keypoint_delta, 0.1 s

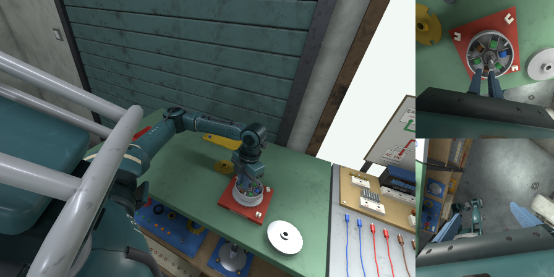R 207 311 -128, 0 100 0, 17 0 -98, 110. L 149 534 480, -1 100 -1, 52 0 -85, 16. Base. Camera 633, 3 58 81, 100 -4 0

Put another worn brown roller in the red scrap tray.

R500500500 L500511500500500499500500500 B500500500
